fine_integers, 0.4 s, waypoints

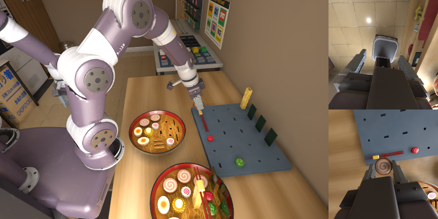R 366 -505 126, 8 -35 -93, -98 -20 -1, 49. L 341 78 104, 0 0 -100, 0 -100 0, 94. Base. Camera -208 -423 594, 74 10 -67, 10 -99 -3
36597,-50468,12557,22373,-18283,4189,4898,34128,7770,10381,-31404,6,32,9400,0,0,0

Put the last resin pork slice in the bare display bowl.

31104,-39721,12641,22408,-18327,4033,3928,34151,7760,10377,-31413,7,7,9400,-2,0,2
